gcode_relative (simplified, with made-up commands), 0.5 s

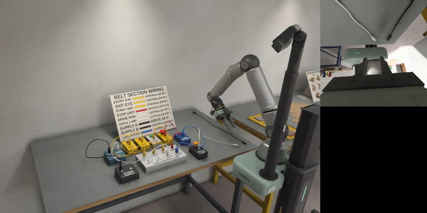R 327 33 122, -74 -12 -66, 14 -99 2, 36. Base. Camera -738 1179 882, 79 -47 -39, -50 -87 3

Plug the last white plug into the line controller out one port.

G91 G1 X1.2 Y-3.6 Z-45.0 A0.9 B2.5 C0.3 S35.7
